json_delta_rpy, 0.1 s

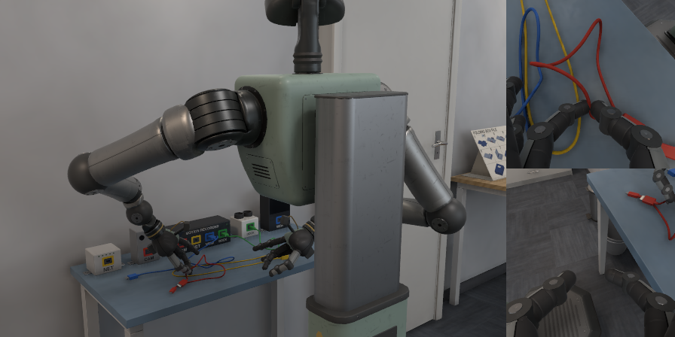R 266 -59 856, 21 79 -57, 97 -26 0, 30, tips 0 -25 145, 23 103 129, 0 23 147, -23 102 129. L 498 80 816, -20 -54 -82, -81 56 -18, 0, tips 0 8 146, 23 -78 145, 0 -7 148, -23 -80 145. Base. Camera -818 795 1423, 79 -58 -20, -59 -80 -1

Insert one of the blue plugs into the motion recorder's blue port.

{"left": {"position": {"x": 3.4, "y": 4.2, "z": 5.2}, "rotation": {"roll": 0.0, "pitch": 0.0, "yaw": -0.2}}}
